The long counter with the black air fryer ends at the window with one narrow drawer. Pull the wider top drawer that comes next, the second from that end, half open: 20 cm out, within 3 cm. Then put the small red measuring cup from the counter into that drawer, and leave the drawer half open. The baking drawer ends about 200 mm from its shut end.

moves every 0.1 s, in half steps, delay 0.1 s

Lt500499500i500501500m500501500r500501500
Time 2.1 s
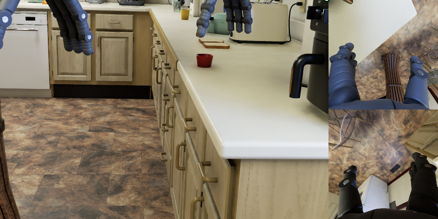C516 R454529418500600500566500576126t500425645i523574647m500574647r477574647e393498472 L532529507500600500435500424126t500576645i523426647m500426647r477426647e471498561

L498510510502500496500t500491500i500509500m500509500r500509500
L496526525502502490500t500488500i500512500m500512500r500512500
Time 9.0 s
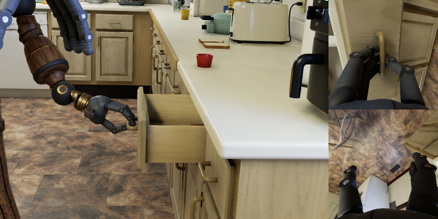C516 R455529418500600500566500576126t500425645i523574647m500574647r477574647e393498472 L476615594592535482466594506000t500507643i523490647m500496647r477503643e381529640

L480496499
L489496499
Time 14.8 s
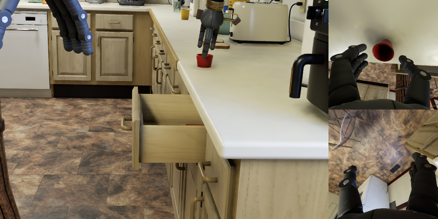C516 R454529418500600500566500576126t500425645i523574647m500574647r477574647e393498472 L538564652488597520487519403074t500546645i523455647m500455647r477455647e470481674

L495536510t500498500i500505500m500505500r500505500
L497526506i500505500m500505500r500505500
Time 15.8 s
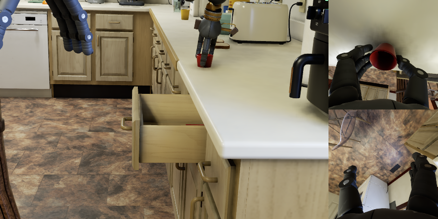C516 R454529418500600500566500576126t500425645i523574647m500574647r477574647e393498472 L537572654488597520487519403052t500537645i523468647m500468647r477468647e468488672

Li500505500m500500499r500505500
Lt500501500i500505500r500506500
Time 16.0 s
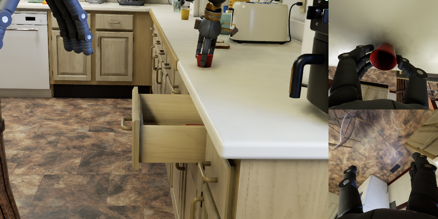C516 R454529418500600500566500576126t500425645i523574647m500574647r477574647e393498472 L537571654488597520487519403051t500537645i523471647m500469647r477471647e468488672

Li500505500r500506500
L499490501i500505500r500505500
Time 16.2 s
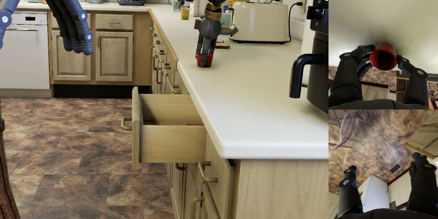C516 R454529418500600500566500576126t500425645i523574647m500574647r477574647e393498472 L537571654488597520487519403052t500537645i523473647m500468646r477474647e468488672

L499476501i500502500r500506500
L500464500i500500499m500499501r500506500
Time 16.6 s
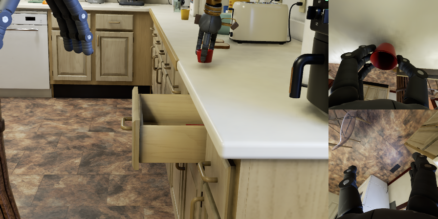C516 R454529418500600500566500576126t500425645i523574647m500574647r477574647e393498472 L537566654489597521487519403053t500538645i523475647m500467646r477480647e469482674

L491484473501520501500r500501500
L488492460501530501500t500495499i500503499m500503499r500502499
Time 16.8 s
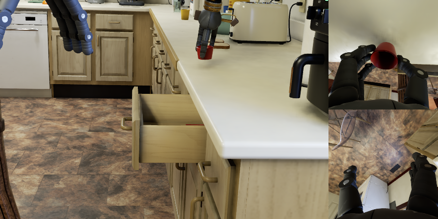C516 R454529418500600500566500576126t500425645i523574647m500574647r477574647e393498472 L536563652489597522482520404054t500538645i523474647m500467647r477483647e470479675

L484494450500536503500t500491499i500505499m500505499r500503498
L483496443499536501500t500488498i500506498m500506499r500505498
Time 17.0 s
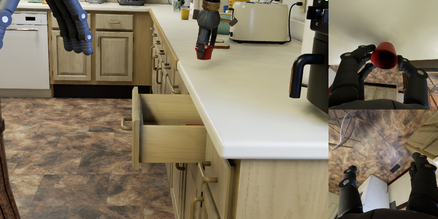C516 R454529418500600500566500576126t500425645i523574647m500574647r477574647e393498472 L535563647491597523470520407052t500537645i523474647m500468647r477483647e469479675

L482498441499536499500i500506498
L477502442499536499500t500489498i500509498m500506499r500505499
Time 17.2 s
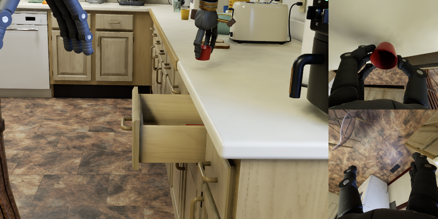C516 R454529418500600500566500576126t500425645i523574647m500574647r477574647e393498472 L533562640495597524457519412048t500535645i523474647m500469646r477485646e469482674

L474502442499536501500
L473502441499536501500
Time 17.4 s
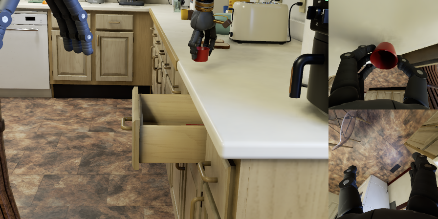C516 R454529418500600500566500576126t500425645i523574647m500574647r477574647e393498472 L530563634498597524445519419048t500535645i523475646m500470646r477485646e468485674

L472502442499536499500
L467502443499536499500
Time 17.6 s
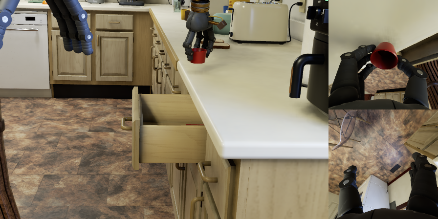C516 R454529418500600500566500576126t500425645i523574647m500574647r477574647e393498472 L528563627501597524434519427048t500535645i523475646m500470646r477486646e466489672

L466502445499536501500
L466502445499536501500
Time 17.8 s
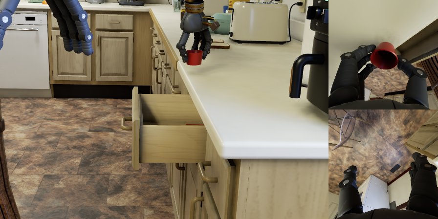C516 R454529418500600500566500576126t500425645i523574647m500574647r477574647e393498472 L524563621505597523425519437048t500535645i523475646m500470646r477486646e464494671

L464504446499536499500
L463504447499536499500
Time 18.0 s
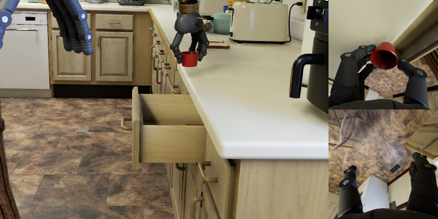C516 R454529418500600500566500576126t500425645i523574647m500574647r477574647e393498472 L521564615508597522417519448048t500535645i523475647m500470646r477486646e462499669

L460506450500536500500
L460508453500536500500
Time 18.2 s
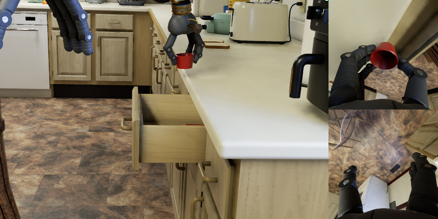C516 R454529418500600500566500576126t500425645i523574647m500574647r477574647e393498472 L517564609512597520410519460048t500535645i523475647m500470646r477486646e459504667

L461510457497536500500
L463514466497534500500
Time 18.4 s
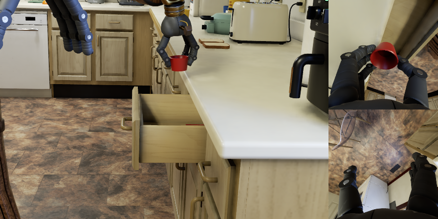C516 R454529418500600500566500576126t500425645i523574647m500574647r477574647e393498472 L512565604514597518406519473048t500535645i523475647m500470646r477486646e455510664

L467518473500530500500
L474518483503524500500
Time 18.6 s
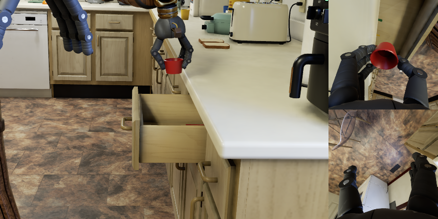C516 R454529418500600500566500576126t500425645i523574647m500574647r477574647e393498472 L508567600517597516403519485048t500535645i523475647m500470646r477486646e451514662

L481516491503518500500
L489510497
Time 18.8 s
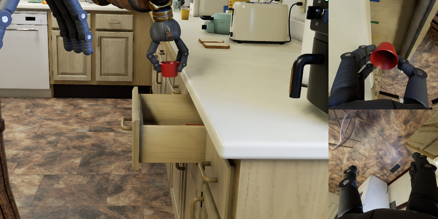C516 R454529418500600500566500576126t500425645i523574647m500574647r477574647e393498472 L506569599518597515402519493048t500535645i523475647m500470646r477486646e447517660

L497502500500502500500
hold
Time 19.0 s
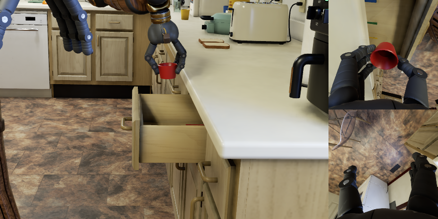C516 R454529418500600500566500576126t500425645i523574647m500574647r477574647e393498472 L505570598518597515402519496048t500535645i523475647m500470646r477486646e445519659

hold
L500520503
L500542503
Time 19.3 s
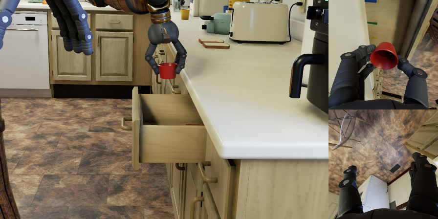C516 R454529418500600500566500576126t500425645i523574647m500574647r477574647e393498472 L505570598518597515402519496048t500535645i523475647m500470646r477486646e445519660

L498564504
L500578506
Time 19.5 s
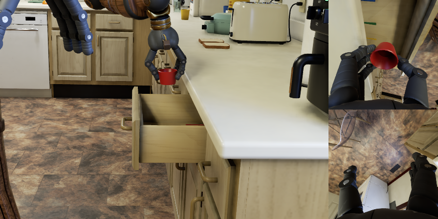C516 R454529418500600500566500576126t500425645i523574647m500574647r477574647e393498472 L505576599518597515402519495048t500535645i523475647m500470646r477486646e443521658

L500586506
L500586503
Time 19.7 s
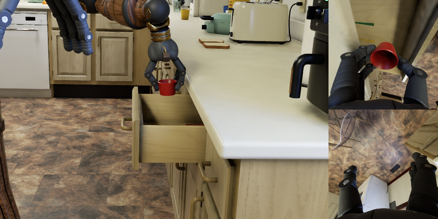C516 R454529418500600500566500576126t500425645i523574647m500574647r477574647e393498472 L505586599518597515402519495048t500535645i523475647m500470646r477486646e439524655

L501586501
L506584500
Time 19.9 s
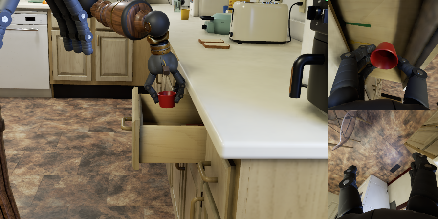C516 R454529418500600500566500576126t500425645i523574647m500574647r477574647e393498472 L505596600518597515402518495048t500535645i523475647m500470646r477486646e435527652

L508580500
L508574500
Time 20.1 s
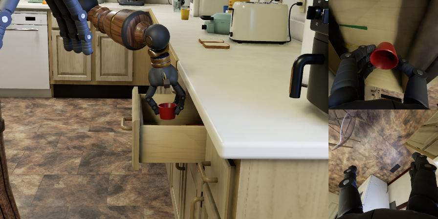C516 R454529418500600500566500576126t500425645i523574647m500574647r477574647e393498472 L506605600518597515402518496048t500535645i523475647m500470646r477486646e433530647

L508562500
L507548502
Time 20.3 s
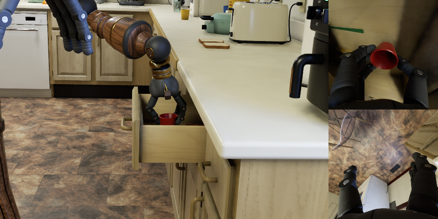C516 R454529418500600500566500576126t500425645i523574647m500574647r477574647e393498472 L507613600518597515402518496048t500535645i523475647m500470646r477486646e432532643

L506532500
L504518502
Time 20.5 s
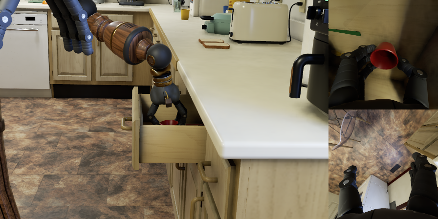C516 R454529418500600500566500576126t500425645i523574647m500574647r477574647e393498472 L508618600518597515402519496048t500535645i523475647m500470646r477486646e432533640

L501508501
hold
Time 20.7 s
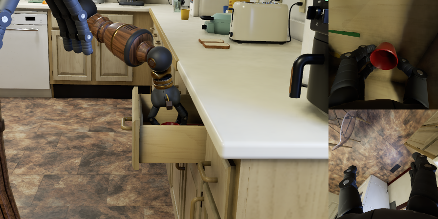C516 R454529418500600500566500576126t500425645i523574647m500574647r477574647e393498472 L508619600518597515402519496047t500535644i523475647m500470646r477486646e433533639

Lr500502499
hold
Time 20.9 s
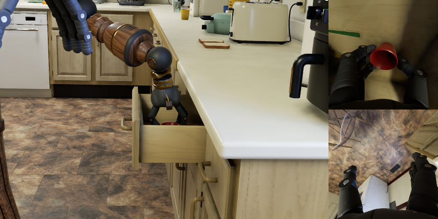C516 R454529418500600500566500576126t500425645i523574647m500574647r477574647e393498472 L508619600518597515402519496047t500535644i523475647m500470646r477486646e433533638

Lt500492499i500506499m500504500
L499502501t500497500i500502500m500501500r500501500
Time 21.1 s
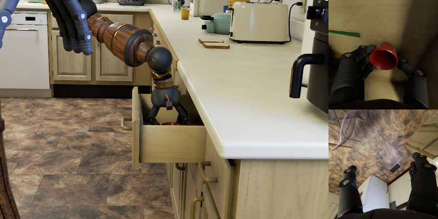C516 R454529418500600500566500576126t500425645i523574647m500574647r477574647e393498472 L508619600518597515402519496047t500535644i523475647m500470646r477486646e433533639

L499500501t500501500i500499500m500499500r500499500
L500498500t500502500i500498500m500498500r500498500
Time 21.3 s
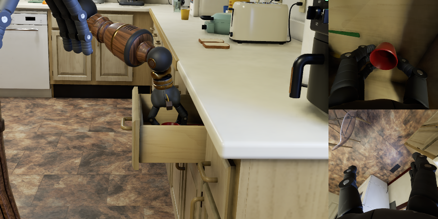C516 R454529418500600500566500576126t500425645i523574647m500574647r477574647e393498472 L508619600518597515402519496048t500535644i523474647m500469647r477485646e433533639

Lt500504500i500497500m500497500r500497500
L499490501t500505500i500496500m500496500r500495500
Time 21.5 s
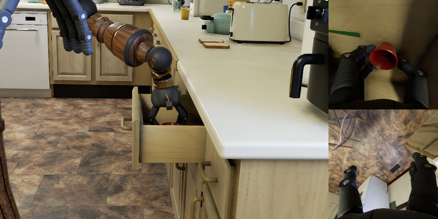C516 R454529418500600500566500576126t500425645i523574647m500574647r477574647e393498472 L508619600518597515402519496051t500536644i523473647m500468647r477484646e433533639

L496478501t500513500i500485499m500488500r500481500
L492458500t500511500i500485499r500479501
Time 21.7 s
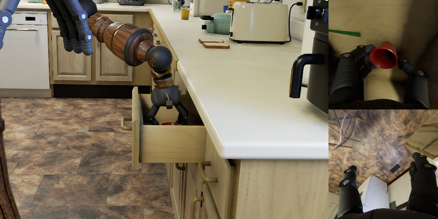C516 R455529418500600500566500576126t500425645i523574647m500574647r477574647e393498472 L508618600518597515402519496055t500539644i523470647m500466647r477482646e432533639

L489440499t500506500m500492500r500479500
L489418499t500501500i500494500r500485500
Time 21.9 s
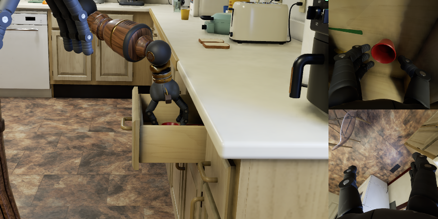C516 R454529418500600500566500576126t500425645i523574647m500574647r477574647e393498472 L507613600518597515402519496070t500546645i523460647m500458647r477467647e432533641

L486404499
L489398499
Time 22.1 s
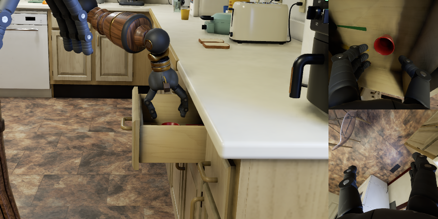C516 R454529418500600500566500576126t500425645i523574647m500574647r477574647e393498472 L506603600518597515402519496072t500547645i523457646m500457647r477460647e432531646

L494396500
L494398500m500499500
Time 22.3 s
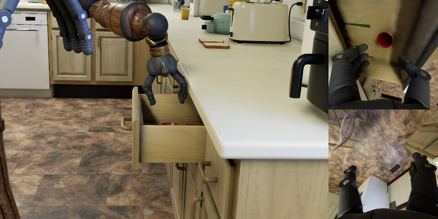C516 R454529418500600500566500576126t500425645i523574647m500574647r477574647e393498472 L505592600518597515402519496072t500546645i523456647m500457647r477457647e434528651

L492400500
L489404499
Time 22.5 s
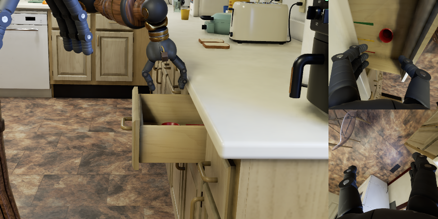C516 R454529418500600500566500576126t500425645i523574647m500574647r477574647e393498472 L504580600519597515402519496072t500546645i523456647m500457647r477456647e438524656

L489412499
L489428499
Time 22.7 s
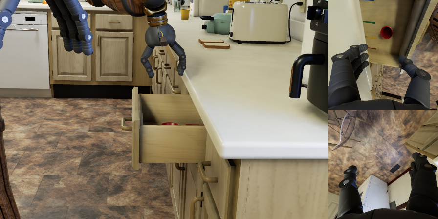C516 R454529418500600500566500576126t500425645i523574647m500574647r477574647e393498472 L503570599519597515402519496072t500546645i523456647m500456647r477456647e443519661

L492446500
L494472500
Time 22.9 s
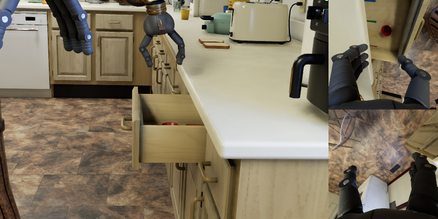C516 R454529418500600500566500576126t500425645i523574647m500574647r477574647e393498472 L502563599518597515402519496072t500546645i523456647m500456647r477456647e447514664

hold
L500500500
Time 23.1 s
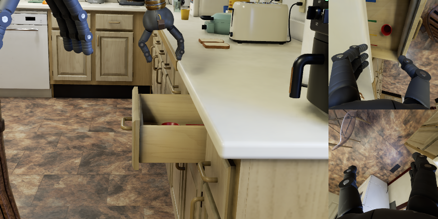C516 R454529418500600500566500576126t500425645i523574647m500574647r477574647e393498472 L501561599518597515402519496072t500546645i523456647m500456647r477456647e450511666

hold
hold
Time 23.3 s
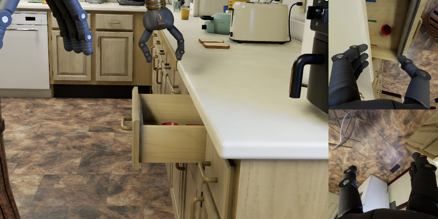C516 R454529418500600500566500576126t500425645i523574647m500574647r477574647e393498472 L501561599518597515402519495072t500546645i523456647m500456647r477456647e450511666

hold
hold
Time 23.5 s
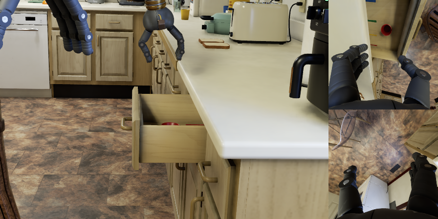C516 R454529418500600500566500576126t500425645i523574647m500574647r477574647e393498472 L501561599518597515402519495072t500546645i523456647m500456647r477456647e450511666

hold
hold
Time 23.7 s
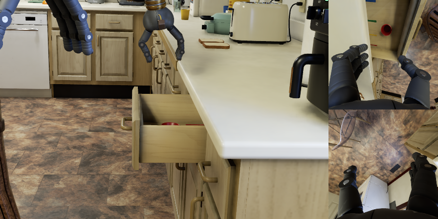C516 R454529418500600500566500576126t500425645i523574647m500574647r477574647e393498472 L501561599518597515402519495072t500546645i523456647m500456647r477456647e450511666

done
